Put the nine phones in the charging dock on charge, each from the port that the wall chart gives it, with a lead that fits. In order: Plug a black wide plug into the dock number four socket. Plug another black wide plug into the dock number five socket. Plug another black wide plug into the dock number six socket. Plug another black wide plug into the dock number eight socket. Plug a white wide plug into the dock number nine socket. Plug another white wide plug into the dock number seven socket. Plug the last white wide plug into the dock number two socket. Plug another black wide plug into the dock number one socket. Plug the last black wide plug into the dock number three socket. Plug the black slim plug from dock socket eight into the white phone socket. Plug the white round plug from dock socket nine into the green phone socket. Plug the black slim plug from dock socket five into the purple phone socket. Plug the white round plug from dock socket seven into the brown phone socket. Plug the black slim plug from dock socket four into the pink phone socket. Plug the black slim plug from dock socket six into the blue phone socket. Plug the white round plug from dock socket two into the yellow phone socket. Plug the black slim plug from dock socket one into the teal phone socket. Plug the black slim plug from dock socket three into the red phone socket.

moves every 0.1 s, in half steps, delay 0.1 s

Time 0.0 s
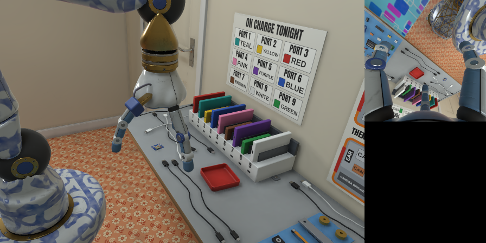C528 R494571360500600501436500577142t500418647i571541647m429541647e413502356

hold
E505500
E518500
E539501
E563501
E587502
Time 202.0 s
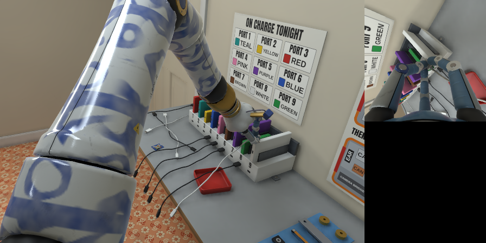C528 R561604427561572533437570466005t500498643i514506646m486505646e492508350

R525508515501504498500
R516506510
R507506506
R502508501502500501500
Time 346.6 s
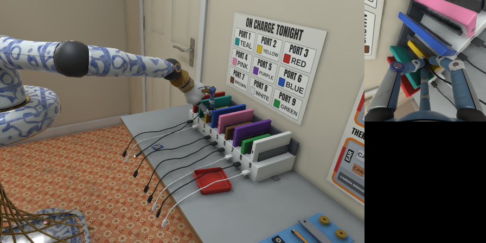C528 R533614495562571533437570468018t500487645i517508645m482509645e433550424

Rt500499501i506505502
R498500499i506503502m497502502
Rt500502500i502500501m500500501
Rt500504501i498497501m503498501
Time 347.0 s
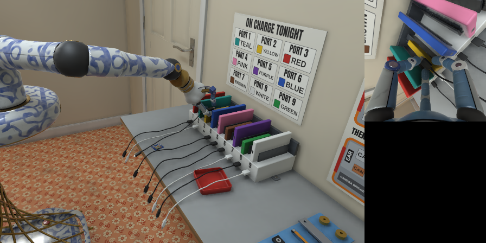C528 R533614495562571533437570468027t500481646i520514646m482511646e433550424

Rt500504500i497496500m504497500
Rt500505500i496496500m505497500
Rt500506500i496496500m505497500
Ri496497500m505497500
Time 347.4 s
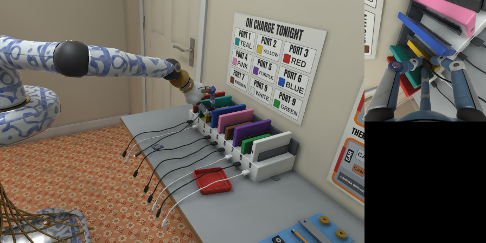C528 R533614495562571533437570468019t500485647i517511647m485509647e433550424

Rt500505500i498498500m501499499
Rt500506500i500500499
Rt500502499i496498498m505497498
Rt500505496i490495495m511494495
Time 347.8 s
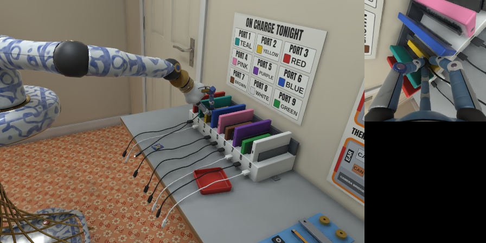C528 R533614495562571533437570468013t500491648i516509647m486508647e433550424

R498500499m511494495
Rt500505497i490495496m511495495
Rt500505498i488496495m512496495
Rt500505497i487495494m513496493
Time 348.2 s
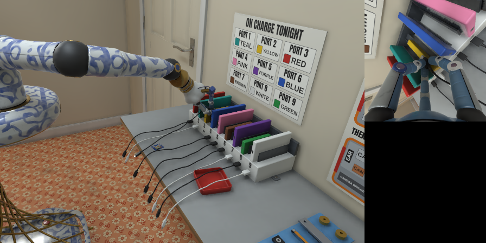C528 R532614495562571533437570468009t500492645i515507646m488505647e433550424

Rt500506497i486495494m514495493
Rt500504498i489497495m512497494
R500496500m512497495
R500492500i488497495
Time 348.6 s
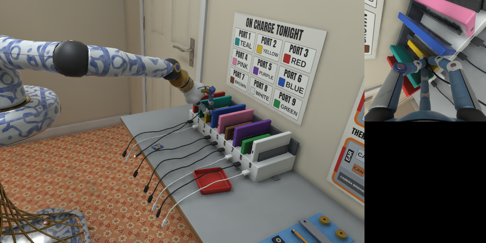C528 R532614495562571533437570468009t500493645i515507647m488505647e433550424

R500486500
R499482498t500503499
R484488492m513497494e491494481
R467496483t500502499
